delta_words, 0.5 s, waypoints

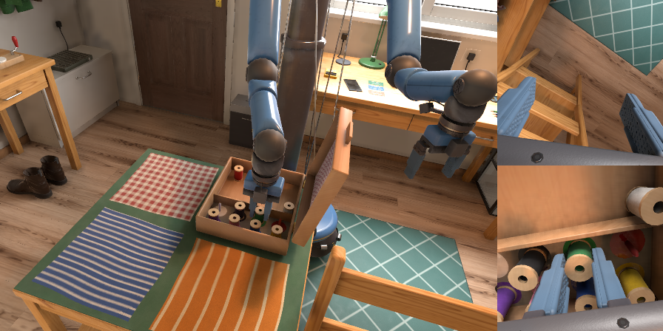R 80 639 609, 0 100 0, 96 0 -27, 28. L 487 470 618, 0 100 0, 99 0 13, 94. Base. Camera 1465, 5 62 79, 100 -8 0

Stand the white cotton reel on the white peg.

R down 1 tipaway 0 open 15 L right 0
